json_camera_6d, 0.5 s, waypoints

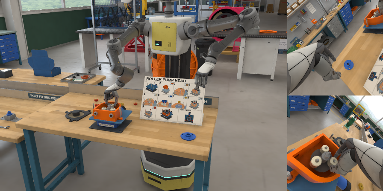R -211 57 1705, 2 93 35, -98 -5 20, 17, tips 15 28 134, 16 73 135, 7 49 68, -11 46 60. L 335 -49 1520, 2 93 36, 68 -28 67, 27, tips 14 -21 134, 16 -81 135, 7 -47 80, -11 -43 71. Base. Camera 1638, -2 -93 -35
{"right": {"position": [-0.211, 0.057, 1.705], "rotation": [-0.205, 0.352, -0.913, -0.979, -0.052, 0.199], "gripper": 0.017, "thumb": [0.015, 0.028, 0.134], "index": [0.016, 0.073, 0.135], "middle": [0.007, 0.049, 0.068], "ring": [-0.011, 0.046, 0.060]}, "left": {"position": [0.335, -0.049, 1.520], "rotation": [-0.729, -0.232, 0.644, 0.684, -0.277, 0.675], "gripper": 0.027, "thumb": [0.014, -0.021, 0.134], "index": [0.016, -0.081, 0.135], "middle": [0.007, -0.047, 0.080], "ring": [-0.011, -0.043, 0.071]}, "base": [0.000, 0.000, 0.000]}

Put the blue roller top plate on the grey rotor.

{"right": {"position": [-0.227, -0.020, 1.702], "rotation": [-0.111, 0.350, -0.930, -0.994, -0.016, 0.113], "gripper": 0.022, "thumb": [0.014, 0.025, 0.134], "index": [0.016, 0.077, 0.135], "middle": [0.007, 0.048, 0.073], "ring": [-0.011, 0.044, 0.064]}, "left": {"position": [0.317, 0.016, 1.523], "rotation": [-0.447, -0.306, 0.840, 0.894, -0.179, 0.411], "gripper": 0.027, "thumb": [0.013, -0.020, 0.134], "index": [0.016, -0.081, 0.135], "middle": [0.007, -0.048, 0.079], "ring": [-0.011, -0.043, 0.071]}, "base": [0.000, 0.000, 0.000]}
